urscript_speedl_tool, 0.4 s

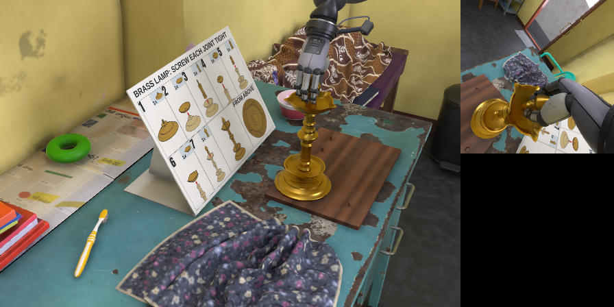R 174 493 958, 1 100 2, -43 2 -90, 19, tips 13 23 104, 18 53 106, 4 55 106, -11 47 102. Base. Camera 734, 0 55 83, 100 -1 0

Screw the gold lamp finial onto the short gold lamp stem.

speedl(in_tool([-0.003, -0.006, 0.002, -0.02, -0.01, -2.12]), a=5)
rq_move(169)
set_thumb([0.002, -0.003, 0.000])
set_index([0.000, 0.015, -0.001])
set_middle([0.000, 0.008, -0.003])
set_ring([0.000, 0.026, 0.000])
set_base([0.000, 0.000, 0.000])
